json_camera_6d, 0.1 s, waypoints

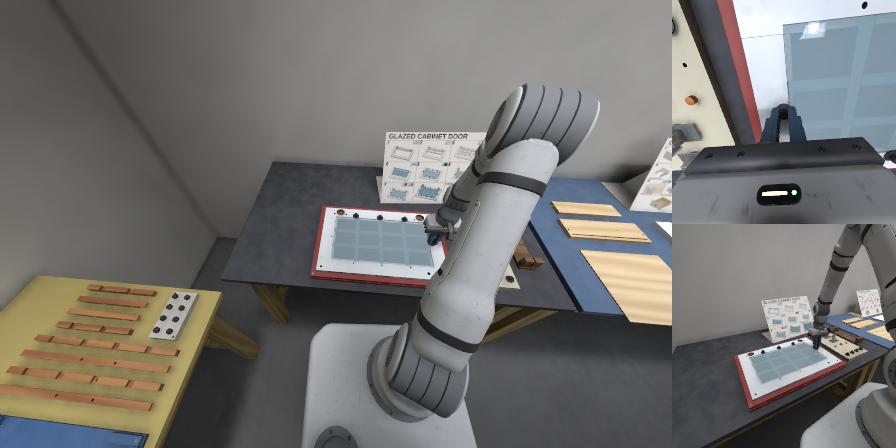R 363 64 839, 0 63 78, -100 -8 6, 12. Base. Camera 739, 0 -63 -78
{"arm": {"position": [0.363, 0.064, 0.839], "rotation": [-0.097, 0.771, -0.629, -0.995, -0.077, 0.059], "gripper": 0.012}, "base": [0.000, 0.000, 0.000]}

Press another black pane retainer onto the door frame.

{"arm": {"position": [0.363, 0.071, 0.848], "rotation": [-0.090, 0.769, -0.633, -0.996, -0.073, 0.053], "gripper": 0.000}, "base": [0.000, 0.000, 0.000]}
